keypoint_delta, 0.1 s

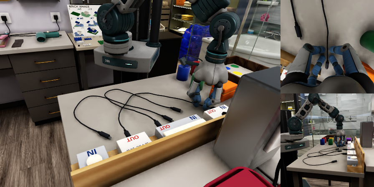R 242 342 512, 0 100 0, 95 0 30, 24, tips 0 -22 157, 22 0 157, 0 22 157, -22 0 157. Base. Camera 360, 3 53 85, 100 -5 0

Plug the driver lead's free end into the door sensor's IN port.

R500500500507500502493500498t500504500i496500500m500496500r504500500 B500500500
